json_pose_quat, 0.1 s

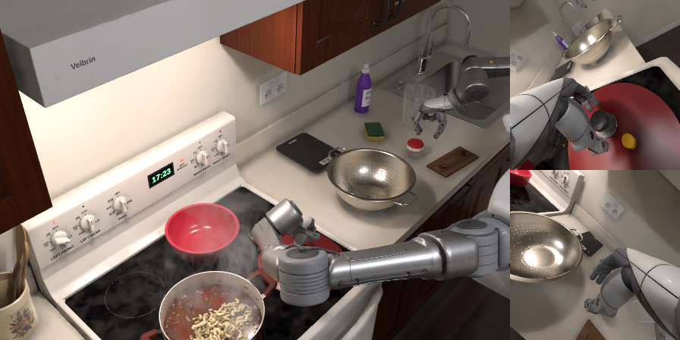R 512 -350 204, 0 0 -100, 98 17 0, 40, tips 14 23 134, 25 79 135, 7 79 135, -11 44 71. L 552 243 66, 0 0 -100, -34 94 0, 69, tips 11 -4 134, 26 -92 135, 7 -88 135, -11 -44 71. Base. Camera -188 1194 1248, 56 -57 -60, -72 -69 -1
{"right": {"position": [0.512, -0.350, 0.204], "rotation": [0.002, 0.643, 0.766, 0.000], "gripper": 0.040, "thumb": [0.014, 0.023, 0.134], "index": [0.025, 0.079, 0.135], "middle": [0.007, 0.079, 0.135], "ring": [-0.011, 0.044, 0.071]}, "left": {"position": [0.552, 0.243, 0.066], "rotation": [0.000, 0.172, -0.985, 0.002], "gripper": 0.069, "thumb": [0.011, -0.004, 0.134], "index": [0.026, -0.092, 0.135], "middle": [0.007, -0.088, 0.135], "ring": [-0.011, -0.044, 0.071]}, "base": [0.000, 0.000, 0.000]}

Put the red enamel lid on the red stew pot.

{"right": {"rotation": [0.001, 0.643, 0.766, 0.001]}, "left": {"position": [0.551, 0.242, 0.064], "rotation": [-0.001, 0.172, -0.985, 0.002], "gripper": 0.058, "thumb": [0.013, -0.014, 0.134], "index": [0.026, -0.087, 0.135], "middle": [0.007, -0.087, 0.135]}}
